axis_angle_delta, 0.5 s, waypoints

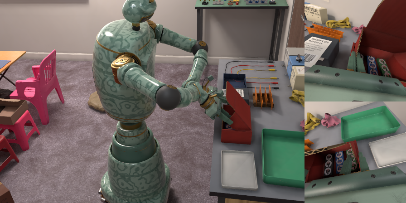R 538 -219 126, 76 -4 -65, -5 -100 1, 22. L 539 -26 103, 94 0 -33, 0 -100 2, 2. Base. Camera 476 -1497 1030, -19 83 -53, 98 18 -6

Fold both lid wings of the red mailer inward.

right position: -1.5 -0.3 1.4; rotation: -0.48 0.20 0.85 2.6
left position: 0.0 0.0 -0.1; rotation: -0.98 -0.15 0.16 0.2; gripper: 0.0
base: 0.0 0.0 0.0
